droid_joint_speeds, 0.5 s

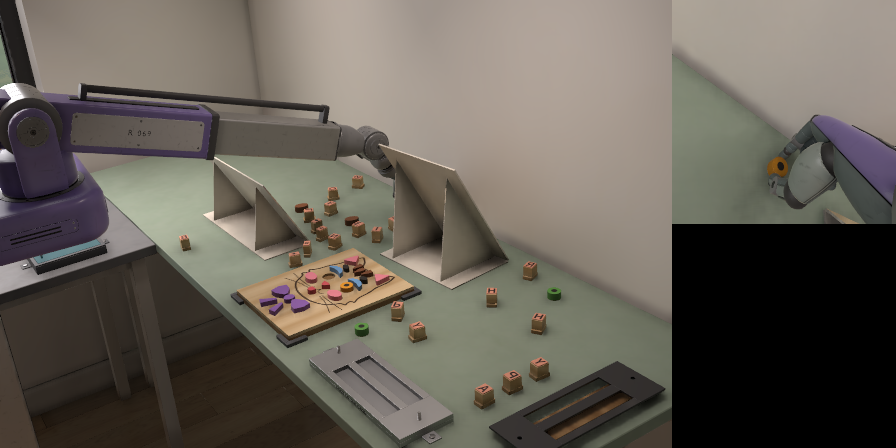R joints -1 73 266 0 -36 0, 874 28 19, 0 0 -100, 100 1 0, 6, tips 15 28 121, 16 65 123, 7 33 79, -8 29 71, -16 30 62. Torso joints 702. Base. Camera -87 -1640 883, 37 83 -42, 89 -45 -9

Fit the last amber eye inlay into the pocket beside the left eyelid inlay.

[0.03, 0.12, -0.065, 0.16, -0.13, -0.26, 1.00, 0.000, 0.000, 0.000, 0.000, 0.000, 0.000, 0.000, -0.003, -0.010, 0.000, -0.001, -0.009, -0.002, 0.002, -0.006, 0.000, 0.000, 0.000, 0.000]
